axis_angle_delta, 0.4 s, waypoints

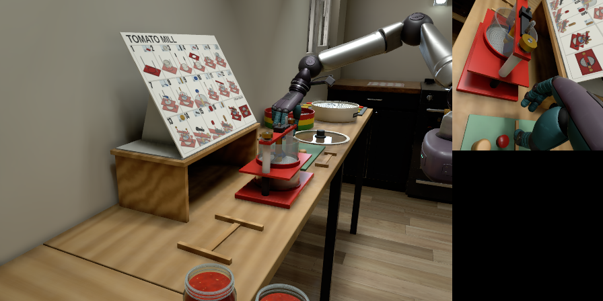R 544 0 112, 0 0 -100, 38 93 0, 36, tips 15 21 124, 24 72 126, 7 73 125, -10 41 65, -22 39 59. Base. Camera 195 1102 395, 44 -85 -29, -89 -46 0

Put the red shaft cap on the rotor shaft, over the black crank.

position: 0.4 -3.1 -5.8; rotation: -0.01 -0.01 1.00 15.2; gripper: 3.6; thumb: 0.0 0.0 0.0; index: 0.1 0.1 0.0; middle: 0.0 0.0 0.0; ring: 0.0 0.0 0.0; little: 0.0 0.0 -0.1
base: 0.0 0.0 0.0
